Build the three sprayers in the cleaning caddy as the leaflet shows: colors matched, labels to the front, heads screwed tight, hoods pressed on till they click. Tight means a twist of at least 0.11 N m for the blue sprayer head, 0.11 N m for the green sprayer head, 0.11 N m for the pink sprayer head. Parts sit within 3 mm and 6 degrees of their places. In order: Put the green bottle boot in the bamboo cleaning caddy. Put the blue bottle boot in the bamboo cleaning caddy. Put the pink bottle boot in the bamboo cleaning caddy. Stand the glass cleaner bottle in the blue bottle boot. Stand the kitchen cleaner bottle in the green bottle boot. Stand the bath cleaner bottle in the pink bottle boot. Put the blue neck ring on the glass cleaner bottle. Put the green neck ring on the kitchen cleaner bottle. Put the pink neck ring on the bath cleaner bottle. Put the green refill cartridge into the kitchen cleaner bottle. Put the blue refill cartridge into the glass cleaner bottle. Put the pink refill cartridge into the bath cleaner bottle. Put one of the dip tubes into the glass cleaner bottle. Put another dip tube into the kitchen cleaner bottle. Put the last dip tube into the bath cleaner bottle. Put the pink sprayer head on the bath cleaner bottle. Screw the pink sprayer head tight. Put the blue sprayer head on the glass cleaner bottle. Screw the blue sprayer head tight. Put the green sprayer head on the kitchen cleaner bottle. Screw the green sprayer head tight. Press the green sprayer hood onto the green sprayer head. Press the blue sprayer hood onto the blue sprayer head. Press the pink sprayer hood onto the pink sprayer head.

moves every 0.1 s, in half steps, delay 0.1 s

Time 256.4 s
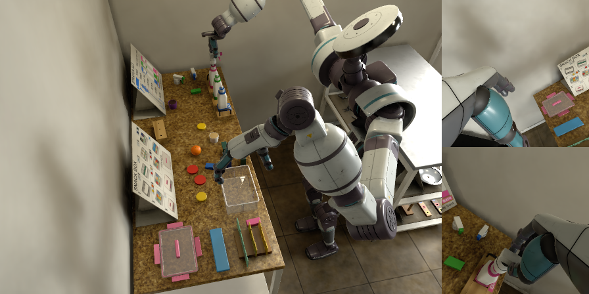C547 R485788704501600494478506597015t521540653i534576655m508576654e589670693 L513692404500600500598500521119t521514652i530370654m506370654e604726383

R499510508492498499500
R499510508492498499500
R499510508492500499500
R499510508490500498500
R497512508490498498500
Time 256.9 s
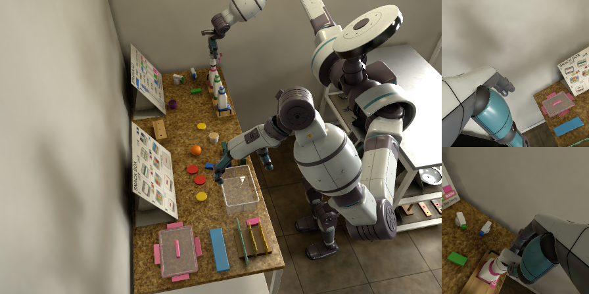C547 R485790705503599486477514596015t521540653i533576654m509576654e591674697 L513693404500600501598500521119t521514652i530370654m506370654e604726383

R497510506492498499500
R499510504
R500508500
R500508498
R501506496502500502500
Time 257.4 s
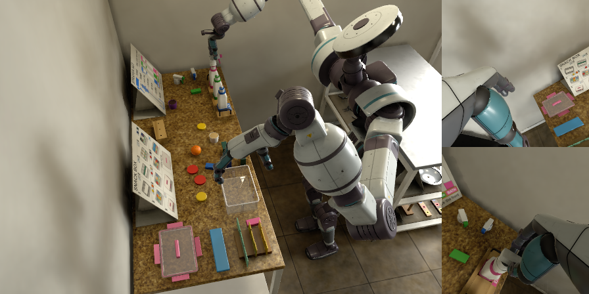C547 R485793706504598481476519595015t521540653i533576654m509576654e591678699 L513693404500600500598500521119t521514652i530370654m506370654e604726383

R503504494506500503500
R504502490510500504500
R504502489514500502500e485478481
R502502486519500505500
R503502484521500506500
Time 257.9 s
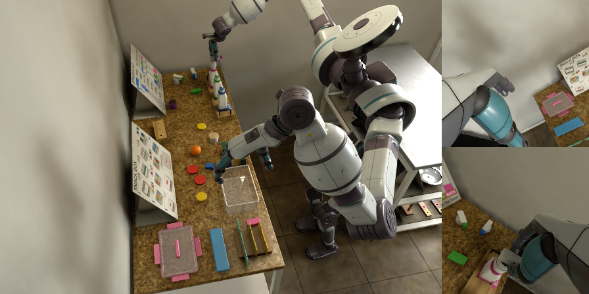C547 R485794705501599489476511596015t521540653i533576654m509576654e590676697 L513692404500600500598500521119t521514652i530370654m506370654e604726383

R502504486517500505500
R501506494510500502500
R502508500
R501508504
R500506502
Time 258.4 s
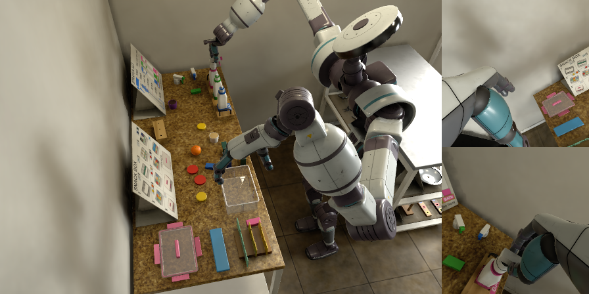C547 R486795703499600500476500597015t521540653i532576654m509576654e586673694 L513693404500600500598500521119t521514652i530370654m506370654e604726383

R500504500
hold
hold
R500502500
R500502500500510500500
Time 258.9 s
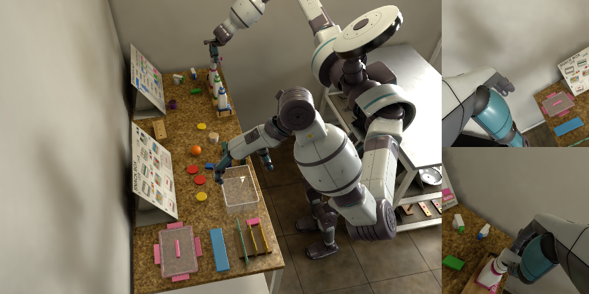C547 R486796703499600500476500597015t521540653i532576654m509576654e586673694 L513693403500600500598500521119t521514652i530370654m506370654e604727383

R501502496500530500500t503535486i498480493e471504489
R499502492500556500500
R498502489500582500500e426516469
R496504487500596500500e413520461
R494504487500602498500e414524459
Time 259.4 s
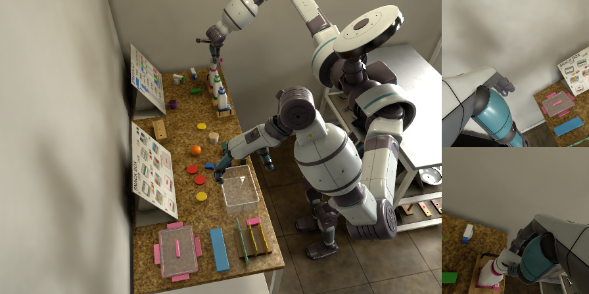C547 R486796702498600501521500598015t521540653i534575655m510576654e577675691 L513693404500600500598500521119t521514652i530370654m506370654e604726383

R492502486498602498500e416530459
R490504488498604498500
R490504490498594498500
R491504494498576498500
R492502497498552500500
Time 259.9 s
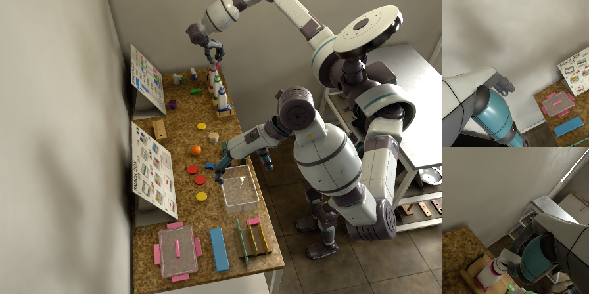C547 R484796699501600502588499547015t521540653i534575655m510576654e557682682 L513693404500600500598500521119t521514652i530370654m506370654e604726383

R496502497500526500500
hold
hold
hold
Rt502520494i498489497m499490496
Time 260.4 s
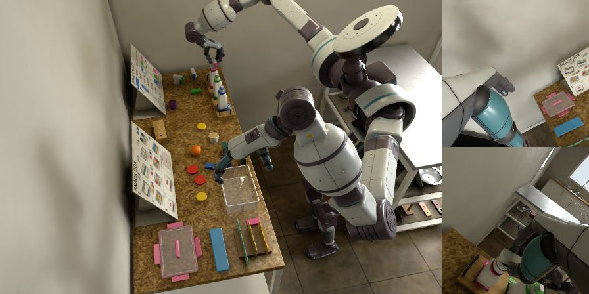C547 R484796699501600502595498531015t521540653i534575655m510576654e554686680 L513693404500600500598500521119t521514652i530370654m506370654e604726383

Rt500502500i500499500m500499500
Rt500499500i500501500m500501500
hold
Rt500500499i500501499m500501499
Ri500501500m500501500
Rt500496500i500505500m500504500
Rt501493500i500509500m500508500
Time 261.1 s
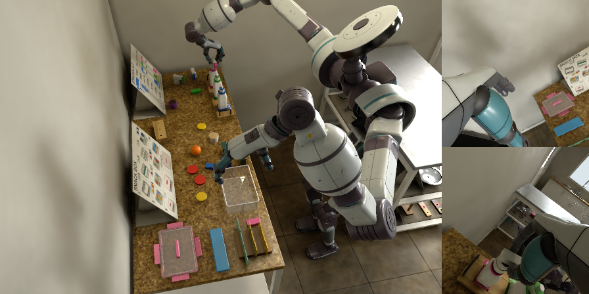C547 R484796699501600502595498531021t521537653i534578655m510578654e554686680 L513693404500600500598500521119t521514652i530370654m506370654e604727383

Rt501491500i500510500m499510500
Rt501494500i500506500m499506500
Rt500498500
hold
Re495492491
Re485476471
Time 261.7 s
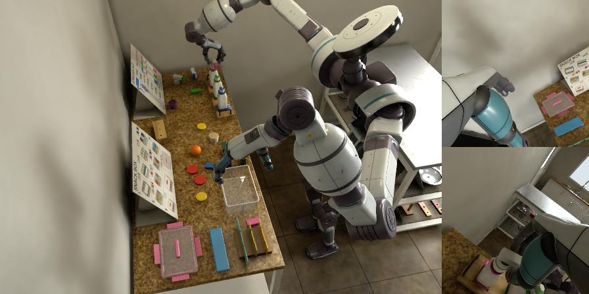C547 R484796699501600501595498531039t521528653i534587655m509588655e554686681 L513692404500600500598500521119t521514652i530370654m506370654e604726383

R500500500e477464456
Re473462447
R500498500500502500500e469464442
Re468468440
R498496502500500500500e472470440
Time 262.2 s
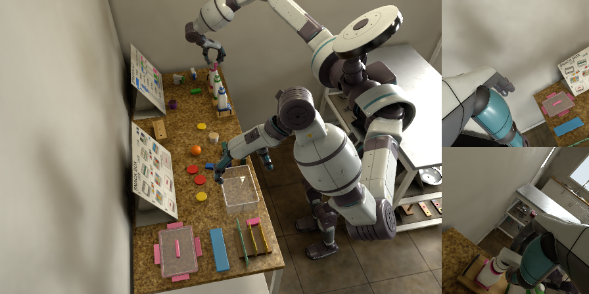C547 R484796699501600501595498531038t521529653i534587655m509588655e548678670 L513693404500600500598500521119t521514652i530370654m506370654e604727383

Re470476438
Re466482435
R500496500e468482436
Re468488436
R500490500500498500500e480488452
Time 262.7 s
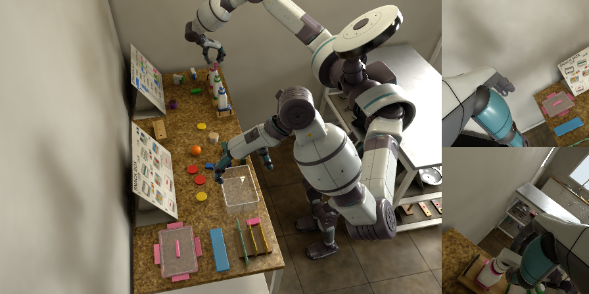C547 R484796699501600501595499531038t521529653i534587655m509588655e540672654 L513692404500600500598500521119t521514652i530370654m506370654e604726383

R500468500500490500500e509476485
R500454502500472500500e540462525
R504466503500440500500e563456549
R501480504500414500500e565448537
R502494502500398500500e560444516
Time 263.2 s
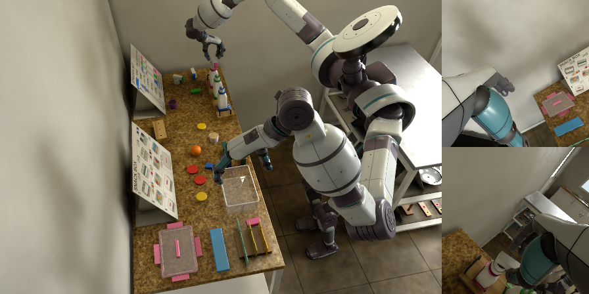C547 R484789699501600501586499551038t521529653i534587655m509588655e545664653 L513692404500600501598500521119t521514652i530370654m506370654e604726383

R498498500500390500500
R498500498500388500500
R500500500500386502500e572450520
R502500502500386502500
R502500500500388502500
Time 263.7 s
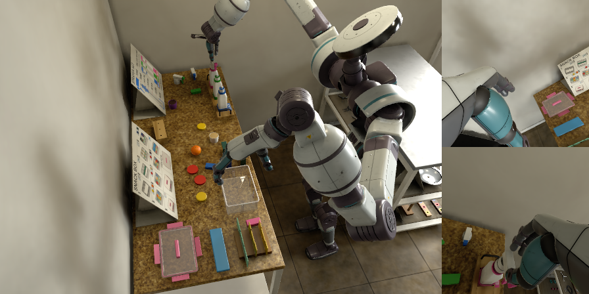C547 R483788700500600500508500600038t521529653i534587655m509588655e561651658 L513693403500600501598500521119t521514652i530370654m506370654e604726383

R502502500500388502500e583488559
R500502500498388502500
R502504502498392500500e564508553
R499502504498394502500
R498500502498394502500e499506506
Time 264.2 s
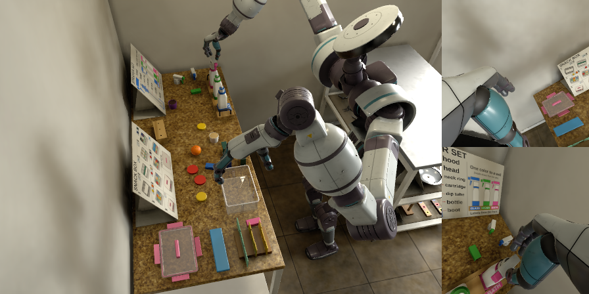C547 R483788700501600500420501561038t521529653i534587655m509588655e580648670 L513692404500600501598500521119t521514652i530370654m506370654e604726383

R498498500498394502500
R500500500498392500500
R501502504498388500500
R501502506498386498500
R501504506498388498500e454570533
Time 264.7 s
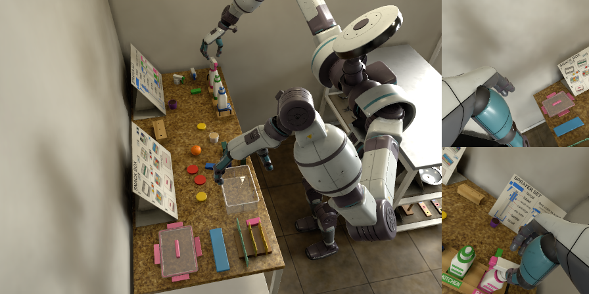C547 R482787700500600500405500469038t521529653i534587655m509588655e577654674 L513693403500600501598500521119t521514652i530370654m506370654e604726383

R499502504496388497500
R500502502496388497500
R500502502498388498500e432580509
R499502504500388498500
R498502502501388496500
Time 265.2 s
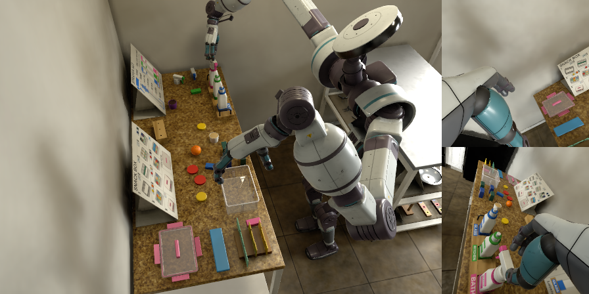C547 R482788701499600500476499403038t521529653i534587655m509588655e565672681 L513692404500600500598500521119t521514652i530370654m506370654e604726383

R498502502501388496500e421554462
R496500501501386496500
R494496499500386498500
R496496499502388498500
R498496502502388498500e465478443
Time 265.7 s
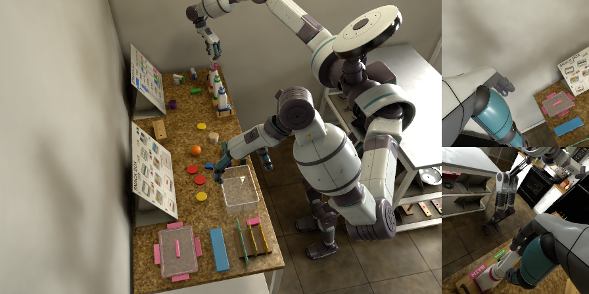C547 R482787701499600499569500428038t521529653i534587655m509588655e548683673 L513693404500600500598500521119t521514652i530370654m506370654e604726383

R499496504502388498500
R499498504503390496500
R500510502502406498500e511464486
R500526500502428498500e522486516
R500538502502458500500e519512534
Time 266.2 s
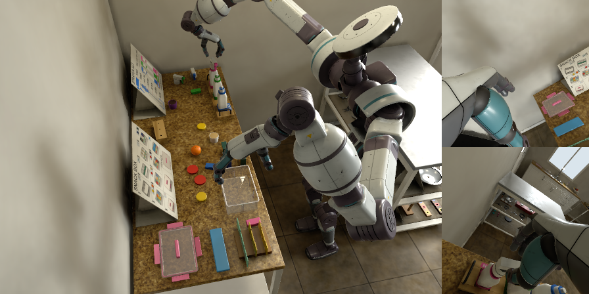C547 R482787702500600498599500515038t521529653i534587655m509588655e545675664 L513693403500600501598500521119t521514652i530370654m506370654e604726383

R499542504502482500500e506522525
R498530502502494500500e500516512
R498512500e497506504
hold
hold
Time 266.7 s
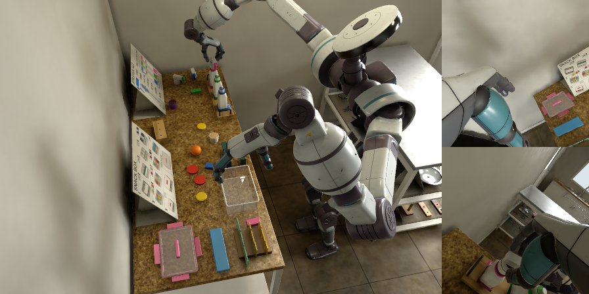C547 R482795703500600499594500534038t521529653i534587655m509588655e547678669 L513692404500600500598500521119t521514652i530370654m506370654e604726383

hold
hold
hold
hold
R500500500
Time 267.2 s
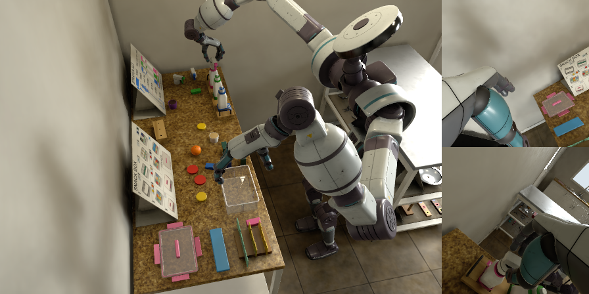C547 R482795702500600500594500534038t521529653i534587655m509588655e547677669 L513692404500600500598500521119t521514652i530370654m506370654e604726383

hold
hold
hold
Rt500503500i500497500m500497500
Rt500505500i500495500m500495500
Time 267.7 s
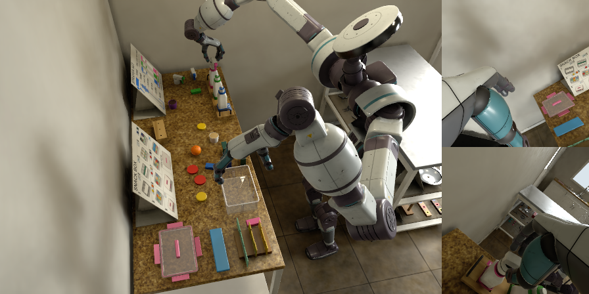C547 R482795702500600500594500534038t521529653i534587655m509588655e547677669 L513692404500600500598500521119t521514652i530370654m506370654e604726383

Rt500505500i500495500m500495500
Rt500504500i500494500m500495500
Rt500504500i500495500m500495500
Ri500494500m500495500
Rt500503500i500494500m500495500
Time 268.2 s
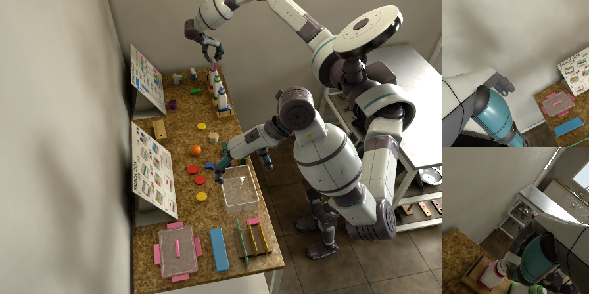C547 R482795702500600500594500534023t522535653i534579655m509580655e547677669 L513693404500600500598500521119t521514652i530370654m506370654e604726383

Rt500504500i500494500m500495500
Rt500499500i500499500m500495500
Rt501510497i499495498m500496498
Rt502524492i498488496m500491495
Rt504537486i497483493m499485492
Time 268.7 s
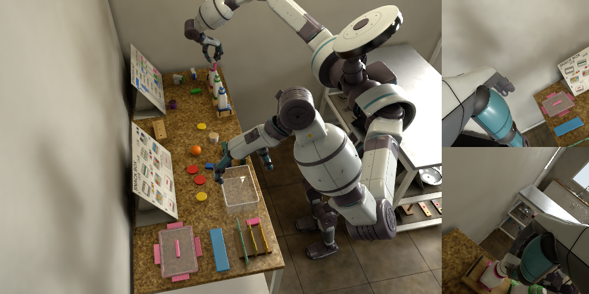C547 R482795702500600500594500534018t522537653i534575655m509575655e547677669 L513693404500600500598500521119t521514652i530370654m506370654e604726383

R500502500500510500500t504536486i497482493
R502506500498534500500i497481493m499484492
R504510501498564502500
R504510501500592502500
R502510502498610500500
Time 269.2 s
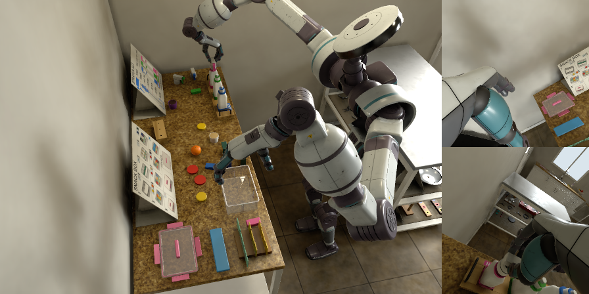C547 R482795702499600500600501503015t521539653i535574655m510575654e546681670 L513693403500600501598500521119t521514652i530370654m506370654e604726383

R500510502498618500500
R500510502498620500500
R502510500498620502500
R502508502496620501500e565500560
R502508502496618501500e576482555
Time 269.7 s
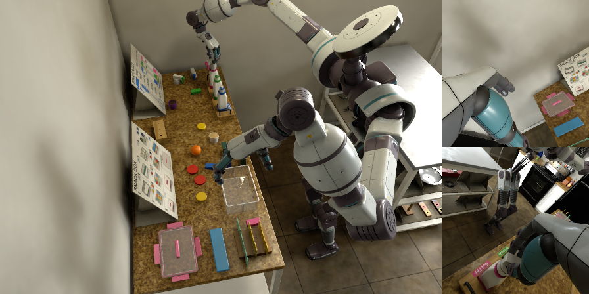C547 R482795702500600501553501415015t521539653i535574655m510575654e551690680 L513693403500600501598500521119t521514652i530370654m506370654e604727383

R500510502498616502500e583466549
R500510500498614502500e588454541
R502508500497614504500e587440527
R502508500499616504500t506535486m497483492
R502508502500618502500
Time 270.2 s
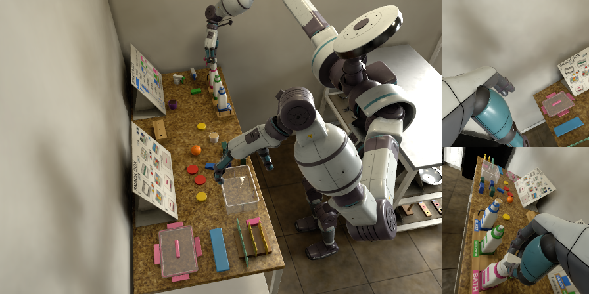C547 R481795702500600500455500411015t521539653i535573655m510575654e570679689 L513693404500600501598500521119t521514652i530370654m506370654e604727383

R502510502500620502500
R502510502500620502500
R502510500502620502500
R502510500502620502500
R504508501502620500500
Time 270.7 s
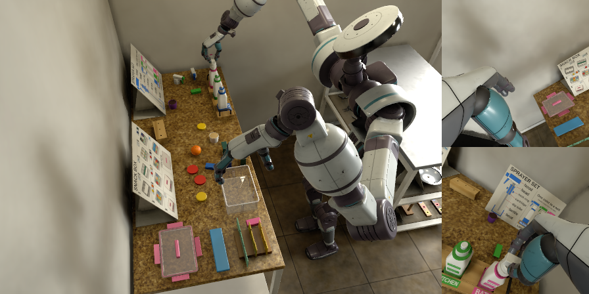C547 R481795702501600499400501496015t521539653i534574655m508575654e581660682 L513692404500600500598500521119t521514652i530370654m506370654e604727383

R504510501502618500500
R502510500502606500500
R502508500502596498500e425482416
R502510500502586498500e450502459
R500510498502576498500e487526518
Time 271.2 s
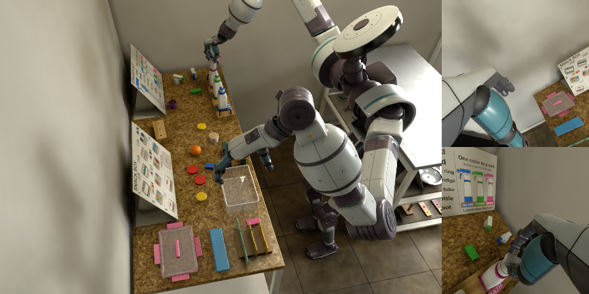C547 R482795703500600499439501579015t521539653i534574655m508575654e568650664 L513693403500600500598500521119t521514652i530370654m506370654e604727383

R504510501502556498500e504534545
R506510501501530496500e503524529
hold
R500510498
hold
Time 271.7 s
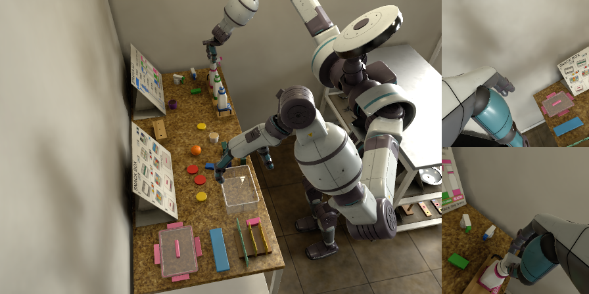C547 R482795703501600500468501595015t521539653i534574655m508575654e568655668 L513692404500600500598500521119t521514652i530370654m506370654e604727383

hold
hold
hold
R500502502500500500500
hold
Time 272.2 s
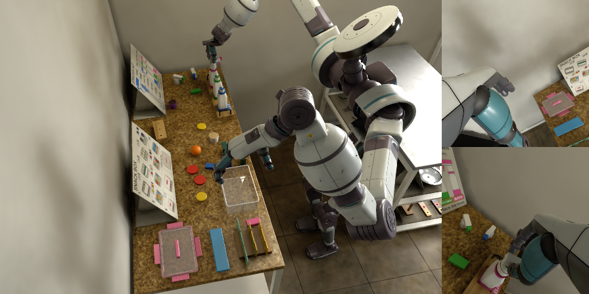C547 R482795702501600500468500595015t521539653i534574655m508575654e568655668 L513692404500600500598500521119t521514652i530370654m506370654e604727383

hold
hold
Rt507535486i496481492m500484493
hold
R500500500
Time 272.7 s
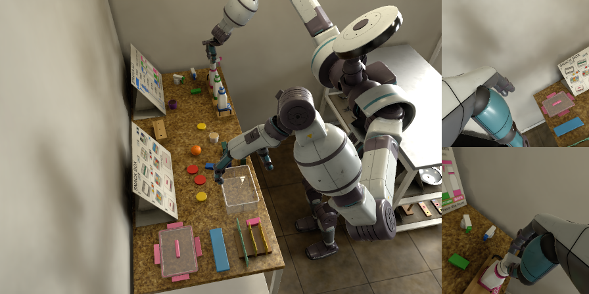C547 R482795702501600500468500595015t521539653i534574655m509575654e568655668 L513692404500600500598500521119t521514652i530370654m506370654e604727383

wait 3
Rt504526491i497486495m499489495
Rt501508498i499496499m500497499
Rt500499500i500501500m500501500
hold
Ri500501500m500501500
Rt501500500
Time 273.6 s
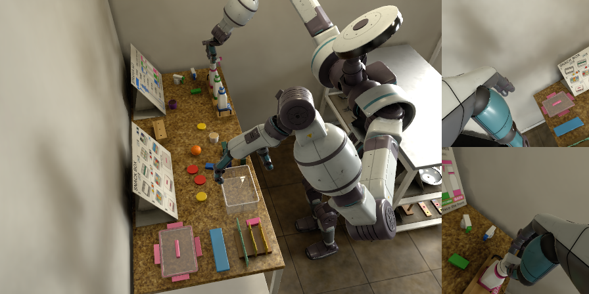C547 R482795702501600500468500595020t521536653i534576655m509577654e568655668 L513692404500600500598500521119t521514652i530370654m506370654e604727383

Rt500497500i500503500m500503500
Rt500493500i500509500m500507500
Rt500490500i500512499m500510500
Rt500495500i500508500
Rm500504500
hold
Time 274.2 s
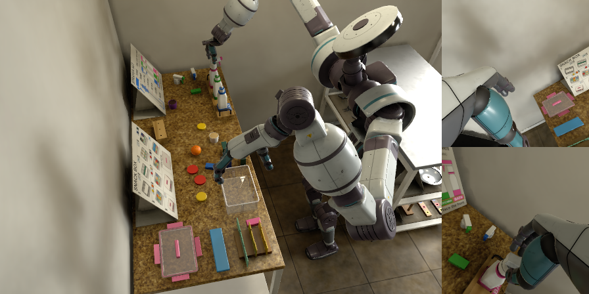C547 R482795702501600500468500595039t521528653i534587654m509587654e568655668 L513692404500600500598500521119t521514652i530370654m506370654e604727383

R500496500500498500500
R502480500500492500500e529496521
R502464500500478500500e550488527
R502466502498444500500e569488536
R504480501498414500500e574494541
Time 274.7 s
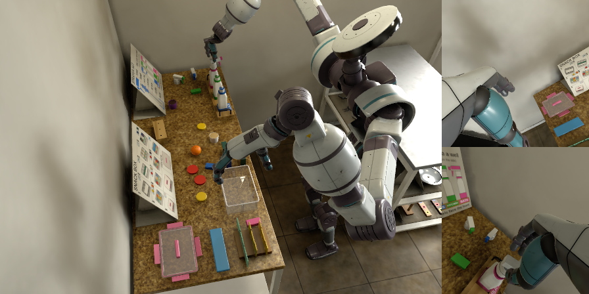C547 R482790702501600500457500590039t521528653i534588655m509588654e573654671 L513693404500600501598500521119t521514652i530370654m506370654e604727383

R504492501500410500500e562500539
R502500500500422502500e533498518
R498504500498428500500
R496500499498432502500e443470431
R494496499500436502500e445484444
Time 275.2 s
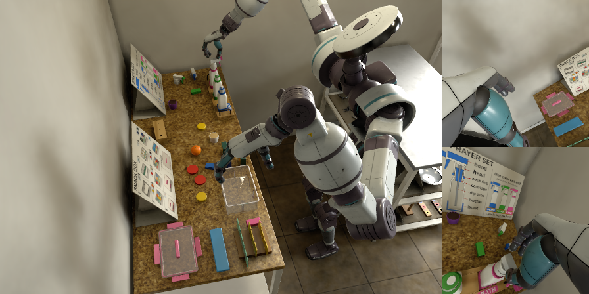C547 R482789703501600500408501539039t521528653i534587655m509588654e582651674 L513692404500600500598500521119t521514652i530370654m506370654e603727383

R500500498500438500500
R504504501498434500500
R501502504498416500500
R501504504498396498500
R500504502498388498500
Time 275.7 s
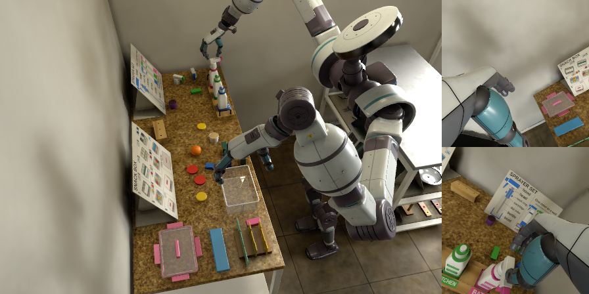C547 R482789702499600501403500474039t521528653i534587655m509588654e572652668 L513692404500600500598500521119t521514652i530370654m506370654e603727383

R500504500496386497500e454574535
R500502500496386497500
R500502500498388498500
R500502500498388498500e436580505
R500502500501386496500
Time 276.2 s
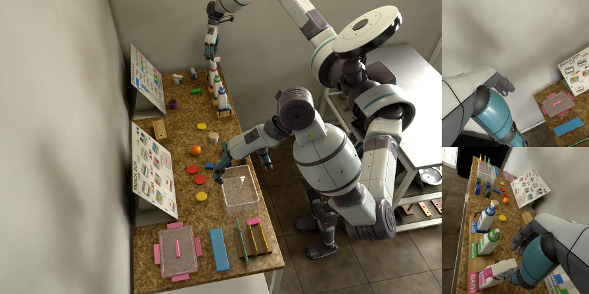C547 R482789702498600500471500404039t521528653i534587655m509588654e561669676 L513693404500600500598500521119t521514652i530370654m506370654e604727383

R498502500501386496500
R498502500501388496500e431552464
R498502498501388496500
R498502498501386496500
R498502498500386498500e455496440
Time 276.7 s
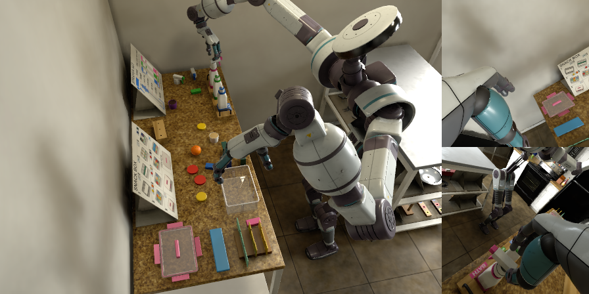C547 R482789703499600499566500425039t521528653i534587655m509588654e545683670 L513692404500600500598500521119t521514652i530370654m506370654e604727383

R498500498502386498500
R499500496502386498500
R498498498502386498500
R500500498504386499500e512432453
R500500498504386501500
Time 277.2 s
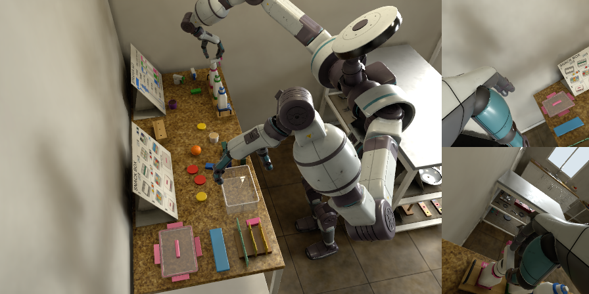C547 R482790703500600497599500516039t521528653i534587655m509588654e540675658 L513693404500600500598500521119t521514652i530370654m506370654e603727383

R498498498502386500500e536424468
R500500498502386500500
R500500498502386500500
R498500498502386502500
R500500498502388502500e562444506
